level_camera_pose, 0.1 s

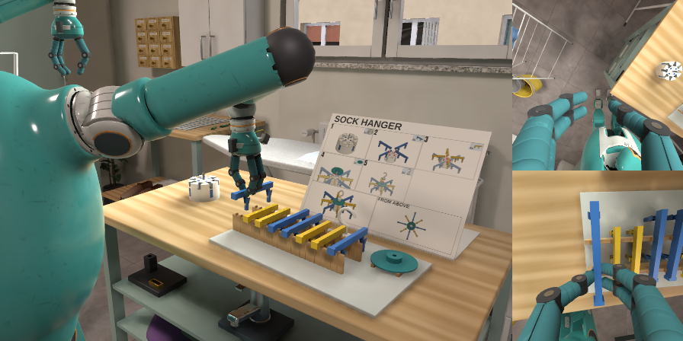R -24 340 986, 5 100 -4, 73 -6 -68, 4, tips 0 -11 145, 12 10 146, -12 10 146. L -540 65 1269, 0 100 0, 99 0 -16, 30, tips 0 24 146, 12 -23 147, -12 -23 147. Base. Camera 453, 0 28 96, 100 0 0
R494585496505600496573494432004t500500500i500500500m500500500 L365516567500600500599500484030t500500500i500500500m500500500 B500500500

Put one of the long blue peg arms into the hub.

R494576499505600496572494431000t500523488i500481491m500482491 L365517567500600500599500484029
